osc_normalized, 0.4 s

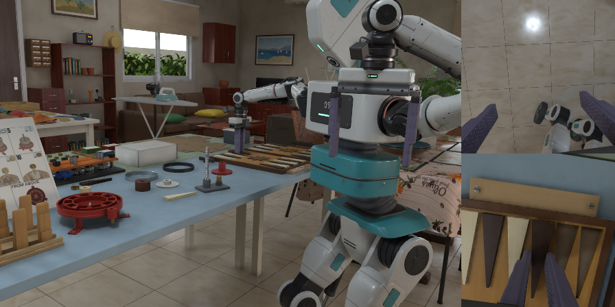R 80 -787 39, 0 0 -100, -88 -48 0, 21. L 360 420 271, 0 0 -100, 56 -83 0, 128. Base. Camera 923 1039 427, -39 -90 -20, -92 39 3

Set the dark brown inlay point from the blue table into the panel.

[-0.005, -0.002, -0.015, 0.000, 0.000, 0.000, 0.81, 0.000, 0.000, 0.000, 0.000, 0.000, 0.000, -1.00, 0.000, 0.000, 0.000]
